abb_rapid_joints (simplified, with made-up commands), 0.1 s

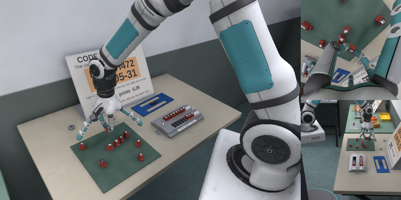R joints 8 28 111 -2 42 36, 547 -68 75, -2 -2 -100, 73 -68 0, 84, tips 0 -17 147, 112 -36 129, 9 13 148, -69 95 129, -112 -36 129. Torso joints 701. Camera 174 427 604, 33 -77 -55, -90 -43 6
MoveAbsJ [7.5,28.1,111.0,-1.6,41.9,36.4], v10, fine, tool0;
g_MoveTo 84.3;
Set_thumb [0.0,-17.4,147.3];
Set_index [111.7,-36.2,129.4];
Set_middle [9.0,12.7,148.1];
Set_ring [-68.7,95.2,129.5];
Set_little [-111.7,-36.2,129.4];
Set_torso [700.9];

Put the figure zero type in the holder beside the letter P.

MoveAbsJ [12.9,25.0,116.2,-4.6,40.6,33.4], v400, fine, tool0;
g_MoveTo 80.9;
Set_thumb [0.0,-15.8,147.0];
Set_index [111.9,-36.3,129.2];
Set_middle [7.4,9.2,146.4];
Set_ring [-68.8,95.4,129.3];
Set_little [-112.0,-36.3,129.2];
